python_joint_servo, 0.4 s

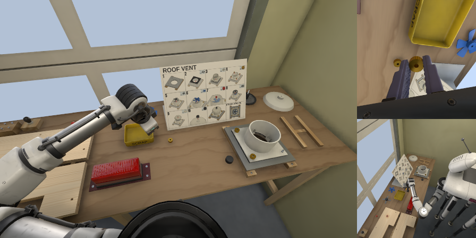R joints -80 89 82 132 -82 -82 2, 656 75 127, 33 -6 -94, 78 59 23, 21. Torso joints 662. Base. Camera 249 -7 604, 68 -6 -73, -9 -100 0
arm.servo_j([-1.403, 1.559, 1.429, 2.306, -1.434, -1.425, 0.043])
arm.gripper.move(0.021)
torso.move(0.662)
base.move(0.000, 0.000, 0.000)

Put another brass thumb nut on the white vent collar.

arm.servo_j([-1.122, 1.527, 1.414, 2.396, -1.234, -1.472, -0.793])
arm.gripper.move(0.011)
torso.move(0.666)
